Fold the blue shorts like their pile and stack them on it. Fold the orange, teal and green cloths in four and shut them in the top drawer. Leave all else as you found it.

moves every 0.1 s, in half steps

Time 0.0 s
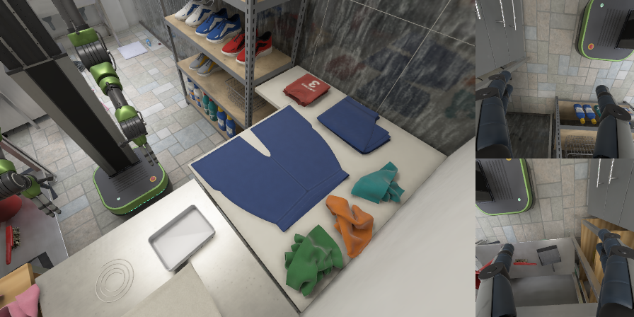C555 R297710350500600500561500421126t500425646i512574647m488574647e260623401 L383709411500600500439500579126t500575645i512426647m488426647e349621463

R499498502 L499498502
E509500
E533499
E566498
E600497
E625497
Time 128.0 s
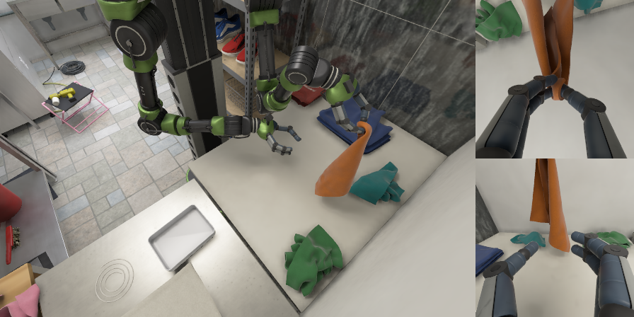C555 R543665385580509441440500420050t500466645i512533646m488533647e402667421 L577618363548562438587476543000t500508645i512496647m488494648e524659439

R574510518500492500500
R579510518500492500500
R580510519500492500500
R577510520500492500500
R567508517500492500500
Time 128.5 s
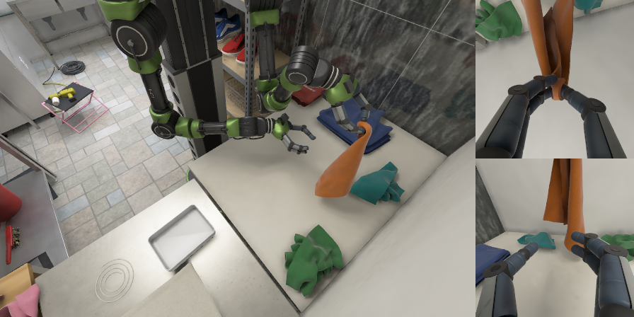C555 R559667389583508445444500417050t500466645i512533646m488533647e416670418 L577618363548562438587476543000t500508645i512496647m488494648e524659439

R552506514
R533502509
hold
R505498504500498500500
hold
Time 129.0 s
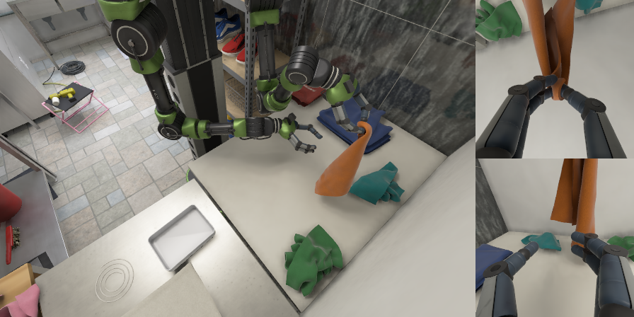C555 R564668390584509447446500416050t500466645i512533646m488533647e422670417 L577618363548562438587476543000t500508645i512496647m488494648e524659439

hold
hold
hold
hold
hold
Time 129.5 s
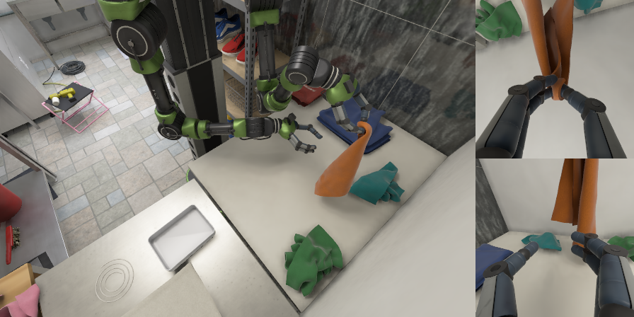C555 R564668390584509447447500415050t500466645i512533646m488533647e422670417 L577618363548562438587476543000t500508645i512496647m488494648e524659439

hold
hold
hold
hold
hold
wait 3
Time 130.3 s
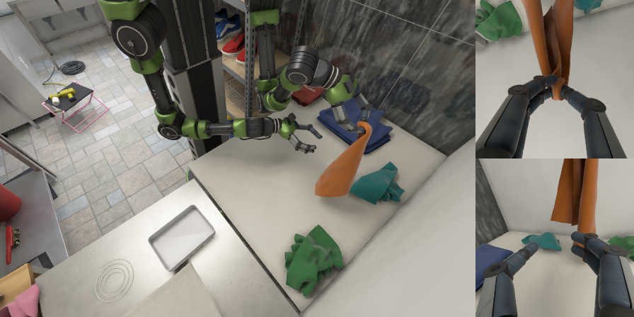C555 R564668390584509447447500415050t500466645i512533646m488533647e422670417 L577618363548562438587476543000t500508645i512496647m488494648e524659439

hold
hold
hold
hold
hold
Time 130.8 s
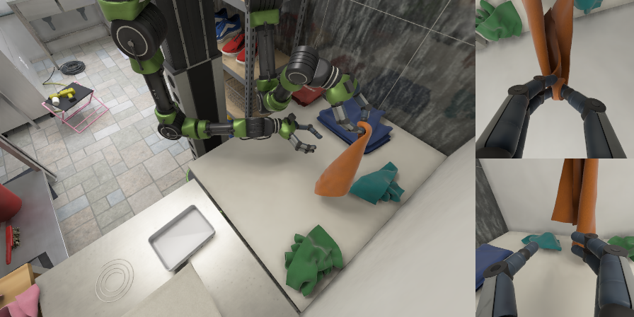C555 R564668390584509447447500415050t500466645i512533646m488533647e422670417 L577618363548562438587476543000t500508645i512496647m488494648e524659439

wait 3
R499500502
R502502501493500502500
R504504501485502504500
R510508500472504507500
R513510500464504508500
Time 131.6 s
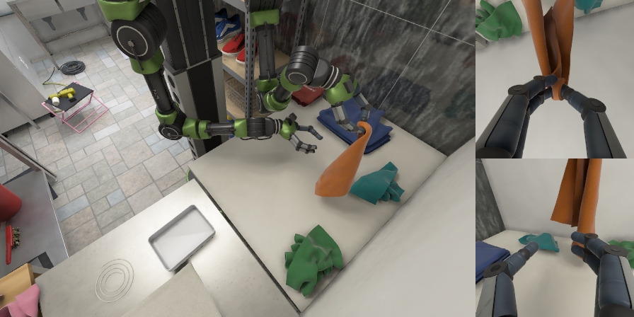C555 R565669390583506445446491416050t500466645i512533646m488533647e423670417 L577618363548562438587476543000t500508645i512496647m488494648e524659439

R516512499458506509500
R517512497456506512500
R518512496454506511500
R516512495453506513500
R516512495454506511500
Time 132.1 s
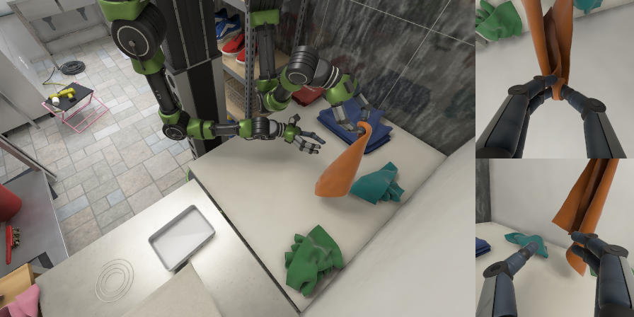C555 R569671389581494442444463426050t500466645i512533646m488533647e427670417 L577618363548562438587476543000t500508645i512496647m488494648e524659439

R518510493454504511500
R518510493456504512500
R518508493455506514500
R518506493453506513500
R519504491454506511500
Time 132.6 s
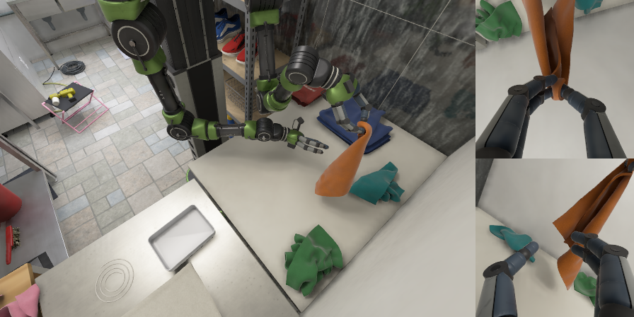C555 R572673387580483443446438444050t500466645i512533646m488533647e432670416 L577618363548562438587476543000t500508645i512496647m488494648e524659439

R517504490456510512500
R518502489456514512500
R518500489456516512500
R520500487457518511500
R520500487457518511500
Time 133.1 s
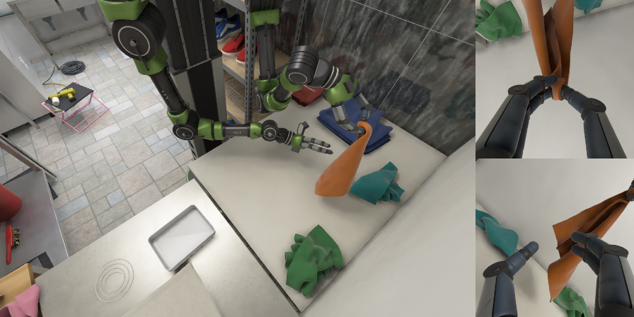C555 R576673384576472442448420470050t500466645i512533646m488533647e437669416 L577618363548562438587476543000t500508645i512496647m488494648e524659439

R521500485457518511500
R521500485457518511500
R520500483457518511500
R522498484457518511500
R520500483457518511500
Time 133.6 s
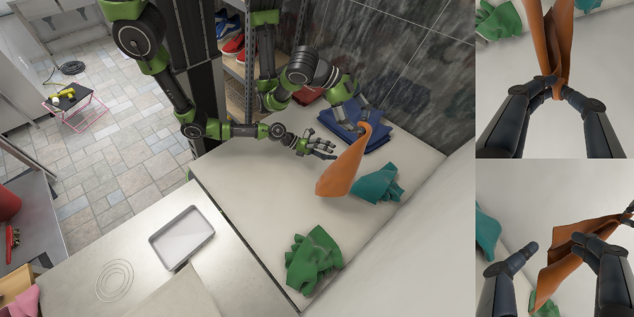C555 R581673381572460443452412501050t500466645i512533646m488533647e446668416 L577618363548562438587476543000t500508645i512496647m488494648e524659439

R521498481457518511500
R521500481457516511500
R517498483463514510500
R514498488471512509500
R508498493481508506500
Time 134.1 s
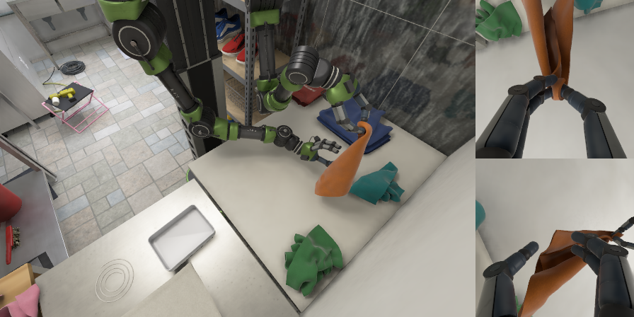C555 R585673378569451447459413528050t500466645i512533646m488533647e454666416 L577618363548562438587476543000t500508645i512496647m488494648e524659439

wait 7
R497498500
hold
hold
hold
R502498491500494500500
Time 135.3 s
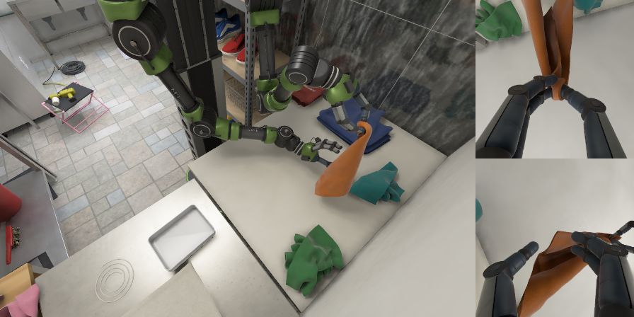C555 R585673377569450448460413531050t500466645i512533646m488533647e455665416 L577618363548562438587476543000t500508645i512496647m488494648e524659439

R507494483500488500500
R513490470500480500500
R516486465500474500500
R516482465500470500500
R511478471500470500500
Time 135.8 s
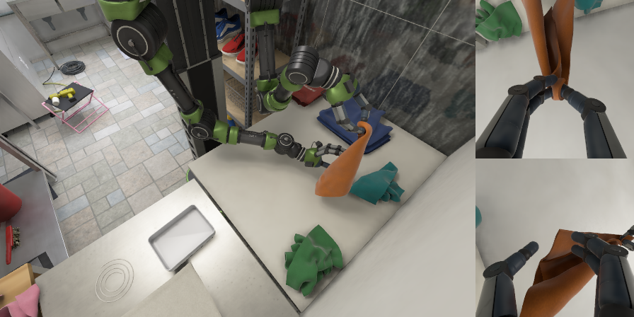C555 R588671372576450458457413524050t500466645i512533646m488533647e455665413 L577618363548562438587476543000t500508645i512496647m488494648e524659439

R507476480500478500500
R504472488
R504470495
R504470498
R504472501
